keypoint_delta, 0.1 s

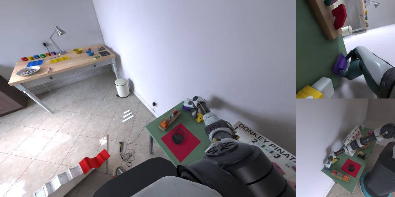R 371 741 598, 27 87 42, -85 0 53, 23, tips 15 20 124, 16 71 125, 6 44 69, -10 40 61, -21 39 55. Base. Head -25 46. Camera 769, 0 72 69, 100 0 0

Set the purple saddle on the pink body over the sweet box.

R500500500487500508512500493t502523494i503477493m500500497r500500498l500500498 B500500500
